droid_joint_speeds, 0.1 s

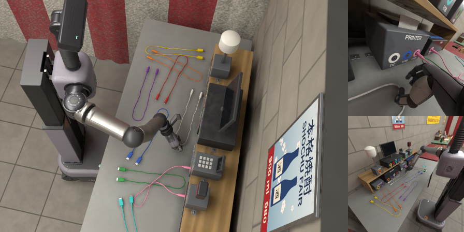R joints 91 33 45 96 39 70 -4, 552 -189 21, 47 13 -88, 26 -97 0, 15, tips 14 20 91, 14 59 91, 5 37 62, -8 33 56. Torso joints 797. Base. Camera 385 -857 1816, 7 42 -91, 100 0 7

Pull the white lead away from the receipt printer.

[-0.15, -0.13, -0.01, -0.28, 0.00, -0.12, 0.00, 0.81, 0.000, 0.000, 0.000, 0.000, 0.000, 0.000, 0.000, 0.000, 0.000, 0.000, 0.000, 0.000, 0.000, 0.000, 0.000, 0.00]
